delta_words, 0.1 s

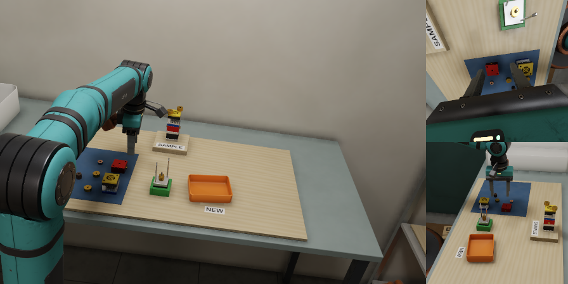R -151 704 1047, 0 100 0, 4 0 -100, 56. Camera 1652, 7 53 84, 99 -13 0

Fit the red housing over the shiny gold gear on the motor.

R left 37 down 46 away 21 cw 5
